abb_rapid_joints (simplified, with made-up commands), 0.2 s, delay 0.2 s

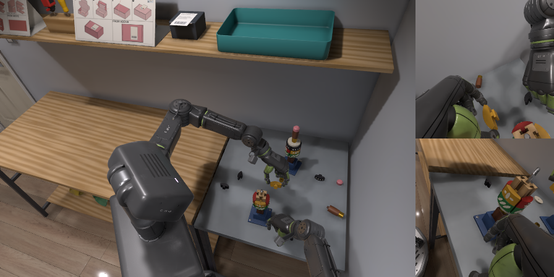R joints 70 23 -96 84 105 -48 -38, 405 28 842, -21 0 -98, 0 100 1, 35, tips 15 12 124, 15 82 125, 6 44 74, -10 40 66, -21 39 60. L joints 86 57 -97 105 89 -42 13, 488 164 970, -12 -17 -98, -79 61 -1, 28, tips 15 -17 125, 15 -75 126, 6 -44 72, -10 -40 64, -21 -39 58. Torso joints 462. Base. Camera 98 -343 1889, 19 67 -72, 92 -37 -11
T_ROB_R: MoveAbsJ [69.8,22.9,-96.2,84.3,105.3,-48.0,-38.2], v10, fine, tool0;
T_ROB_R: g_MoveTo 35.4;
T_ROB_R: Set_thumb [15.2,12.2,124.1];
T_ROB_R: Set_index [14.9,81.7,124.9];
T_ROB_R: Set_middle [6.5,43.5,74.2];
T_ROB_R: Set_ring [-9.8,39.9,65.9];
T_ROB_R: Set_little [-21.1,39.0,59.8];
T_ROB_L: MoveAbsJ [86.3,57.2,-96.7,105.3,89.3,-41.9,13.0], v10, fine, tool0;
T_ROB_L: g_MoveTo 27.6;
T_ROB_L: Set_thumb [14.6,-16.8,124.5];
T_ROB_L: Set_index [15.1,-75.4,125.5];
T_ROB_L: Set_middle [6.4,-43.5,72.2];
T_ROB_L: Set_ring [-9.6,-40.1,64.1];
T_ROB_L: Set_little [-21.5,-39.0,57.9];
Set_torso [462.1];
Set_base [0.0,0.0,0.0];

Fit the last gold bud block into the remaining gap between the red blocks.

T_ROB_R: MoveAbsJ [69.7,22.8,-96.1,84.0,105.5,-48.2,-38.4], v10, fine, tool0;
T_ROB_R: g_MoveTo 35.3;
T_ROB_R: Set_thumb [15.5,11.8,124.1];
T_ROB_R: Set_middle [6.5,43.6,74.3];
T_ROB_R: Set_ring [-9.9,40.0,65.3];
T_ROB_R: Set_little [-20.9,39.0,59.9];
T_ROB_L: MoveAbsJ [86.3,66.1,-96.4,116.4,85.7,-43.3,16.8], v300, fine, tool0;
T_ROB_L: g_MoveTo 24.9;
T_ROB_L: Set_thumb [14.4,-18.2,124.5];
T_ROB_L: Set_index [15.3,-74.4,125.2];
T_ROB_L: Set_middle [6.4,-43.5,72.8];
T_ROB_L: Set_ring [-9.7,-40.1,64.0];
T_ROB_L: Set_little [-21.1,-38.9,58.7];
